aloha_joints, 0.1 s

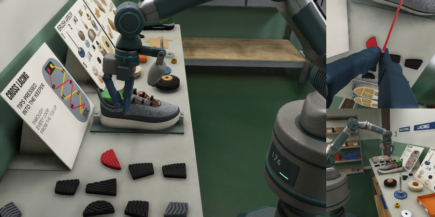R joints 12 36 76 5 63 -78, 682 -116 1004, 12 6 -99, -89 44 -8, 2. Torso joints 118. Base. Camera 849 650 1502, -29 -79 -54, -94 34 2
[0.207, 0.620, 1.322, 0.093, 1.092, -1.365, 0.02, 0.118, 0.000, 0.000, 0.000]

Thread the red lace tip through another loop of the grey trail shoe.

[0.205, 0.609, 1.276, 0.090, 1.152, -1.356, 0.00, 0.118, 0.000, 0.000, 0.000]
